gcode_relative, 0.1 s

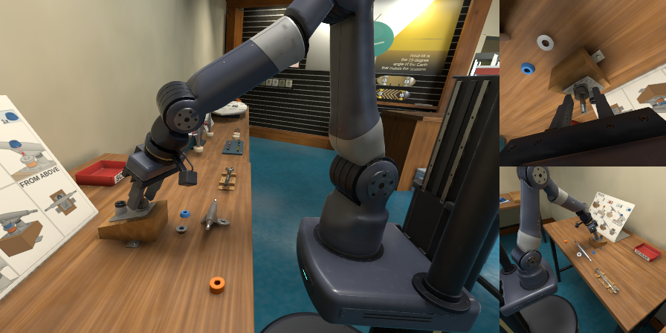R 537 61 78, 44 -17 -88, 35 94 -1, 37. Base. Camera 319 515 323, -1 -95 -33, -100 -2 7

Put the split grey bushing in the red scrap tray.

G91 G1 X0.0 Y0.0 Z0.0 A0.2 B0.0 C0.1 S36.8
